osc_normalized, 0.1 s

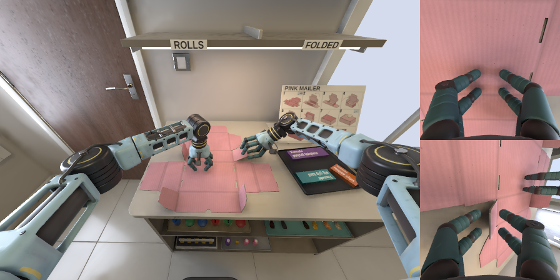R 600 -175 42, 0 67 -74, 0 74 67, 29, tips 18 -23 131, 19 23 131, -19 23 131, -19 -23 131. L 539 42 18, 0 0 -100, 0 100 0, 30, tips 18 23 131, 19 -23 131, -19 -23 131, -19 23 131. Base. Head 0 41. Camera 137 -1 526, 75 0 -66, 0 -100 0

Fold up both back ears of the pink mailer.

[0.000, 0.057, 0.064, 0.000, 0.000, 0.000, 0.47, 0.000, 0.000, 0.000, 0.000, 0.000, 0.000, 0.000, 0.000, 0.000, 0.000, 0.000, 0.000, 0.000, 0.000, 0.000, 0.000, 0.000, 0.000, 0.46, 0.000, 0.000, 0.000, 0.000, 0.000, 0.000, 0.000, 0.000, 0.000, 0.000, 0.000, 0.000, 0.000, 0.000, 0.000, 0.000, 0.000]
